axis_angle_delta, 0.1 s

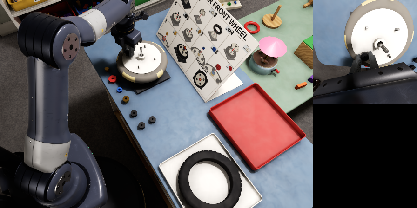R 478 333 108, -1 0 -100, 39 -92 0, 24. Base. Camera 249 -266 843, 24 41 -88, 86 -51 0

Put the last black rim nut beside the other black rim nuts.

position: 0.0 -0.1 0.9; rotation: -0.07 -0.11 -0.99 0.1; gripper: 0.0
base: 0.0 0.0 0.0
